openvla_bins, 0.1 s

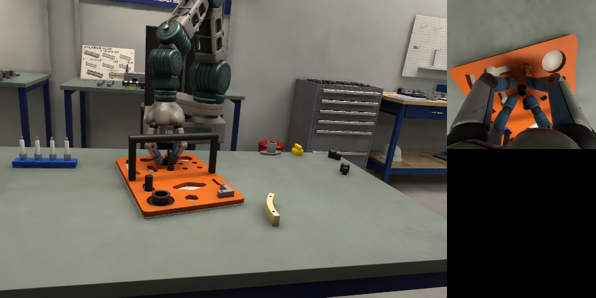R -164 24 944, -4 98 21, 84 15 -53, 34, tips 0 -26 157, 26 0 157, 0 27 157, -26 0 157. Base. Camera 347, 9 -95 -29

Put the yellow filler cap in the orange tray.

128 128 128 128 128 128 52 128 128 128 128 128 128 128 128 128 128 128 128 128 128 128
